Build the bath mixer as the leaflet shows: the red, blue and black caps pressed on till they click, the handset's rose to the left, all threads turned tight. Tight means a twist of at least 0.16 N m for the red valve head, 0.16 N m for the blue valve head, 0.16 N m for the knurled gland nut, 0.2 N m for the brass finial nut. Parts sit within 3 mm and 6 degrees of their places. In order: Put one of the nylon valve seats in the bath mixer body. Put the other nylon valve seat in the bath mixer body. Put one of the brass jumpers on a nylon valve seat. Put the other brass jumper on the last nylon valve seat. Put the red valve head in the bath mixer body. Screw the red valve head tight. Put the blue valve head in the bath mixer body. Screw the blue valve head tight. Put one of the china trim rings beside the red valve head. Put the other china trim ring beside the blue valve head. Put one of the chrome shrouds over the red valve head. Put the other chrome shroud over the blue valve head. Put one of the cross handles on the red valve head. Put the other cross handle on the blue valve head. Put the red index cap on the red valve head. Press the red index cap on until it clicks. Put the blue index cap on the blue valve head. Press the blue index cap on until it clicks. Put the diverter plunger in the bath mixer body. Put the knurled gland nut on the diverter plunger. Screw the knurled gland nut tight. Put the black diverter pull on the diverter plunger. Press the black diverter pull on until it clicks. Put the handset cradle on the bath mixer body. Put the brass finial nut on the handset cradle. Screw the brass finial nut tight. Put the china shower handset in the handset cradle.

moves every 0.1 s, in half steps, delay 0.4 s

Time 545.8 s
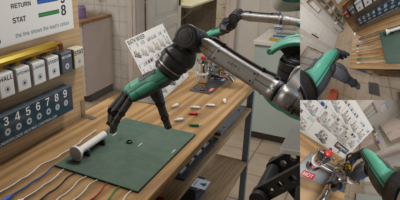C521 R570623716504598519424490565018t515530624i524562625m506564625r491540559l479540554e658577647 L493596453500600500600500499096t515512623i521394624m504394625r487393622l472396602e582578406

R502496501501502498500
Rt502515496r500502499l500501499
hold
Rt501508498i499497499m499495498r500501500
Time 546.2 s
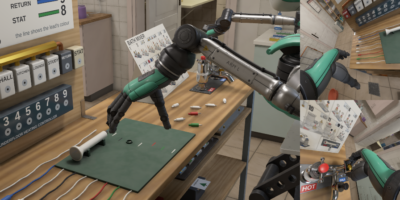C521 R569623717509598518450489586018t515530624i524562625m507564626r490541557l478541552e653576648 L492596454500600500600500499096t515512623i521394624m504394625r487393622l472396602e582578406

R503498499500496500500t500501500i500499500m500499500r500499500l500499501
R503498499500478500500t500499500i500501500m500501500
R505500498498444499500t500499500i500502500m500502500r500499500
R505502498498420499500t499498500i500502500m500502500
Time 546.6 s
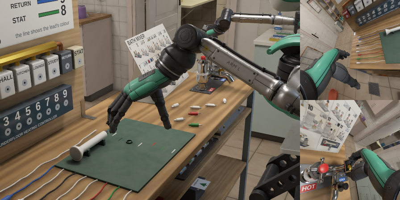C521 R569623717510598518450490586018t516530624i524562625m506564626r490543556l478542551e653576648 L493596453500600500600500499096t515512623i521394624m504394625r487393622l472396602e582578406

R506502500497416501500t499498500i500502500m500502500
R506502502497420501500m500502499
R504500501499422502500
R502500501499422502500
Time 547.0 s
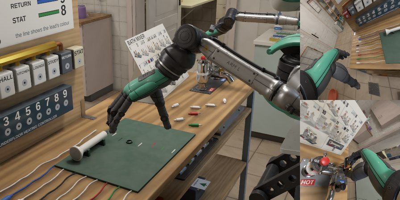C521 R570623716504598520423491563023t516528624i524565625m506567626r490541556l478541552e658577647 L493596453500600500600500499096t515512623i521394624m504394625r487393622l472396602e582578406

R500498500499442502500r500500501e461498510
R498498499499472502500i500501500r500499502l501500502
Rt500499500i500502500r500499506l501499504
Rl500499503
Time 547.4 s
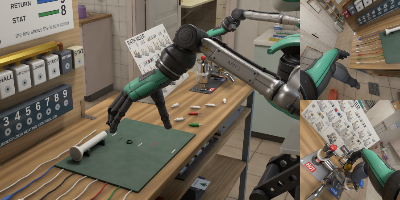C521 R570623717491598518401490505026t515526624i524566625m506569625r490541556l478541552e655578648 L493596453500600500600500499096t515512623i521394624m504394625r487393622l472396602e582578406

Rr500500504
R500500500l500500502
Rt500504500i500498500m500497500r500500504l501499504
Rt500505500i500496500m500495500l501499504
